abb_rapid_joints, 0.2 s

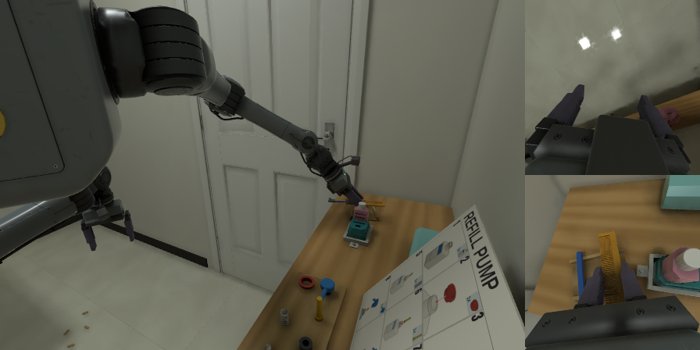R joints 77 23 126 78 18 8 113, 203 -805 62, -35 -57 -75, -81 58 -7, 31. L joints 9 -4 -41 94 12 -103 30, 392 -24 31, 0 0 -100, 0 -100 0, 94. Torso joints 474. Base. Camera -414 -210 479, 87 -34 -36, -39 -92 -5
T_ROB_R: MoveAbsJ [77.2,23.3,126.1,77.6,17.8,8.0,112.9], vmax, fine, tool0;
T_ROB_R: g_MoveTo 30.9;
T_ROB_L: MoveAbsJ [8.8,-4.1,-41.2,93.7,11.9,-103.3,29.7], vmax, fine, tool0;
T_ROB_L: g_MoveTo 94.0;
Set_torso [474.4];
Set_base [0.0,0.0,0.0];

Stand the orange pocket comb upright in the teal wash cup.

T_ROB_R: MoveAbsJ [81.7,23.0,126.0,84.4,16.6,2.0,116.3], vmax, fine, tool0;
T_ROB_R: g_MoveTo 24.9;
Set_base [-0.1,0.1,0.0];
